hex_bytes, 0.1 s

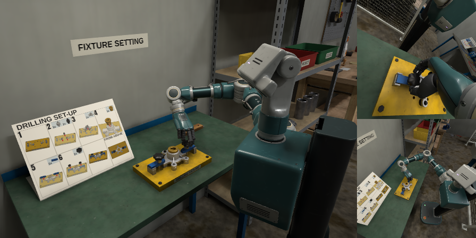R 37 581 1018, -1 100 -1, 46 0 -89, 40, tips 15 19 124, 24 74 126, 6 74 126, -10 40 66, -22 39 60. Base. Camera 678, 0 42 91, 100 0 0

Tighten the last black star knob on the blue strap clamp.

800800800800800800A4580C84D7E77F37D87F48017DA7F58007FF7F1800800800800800800
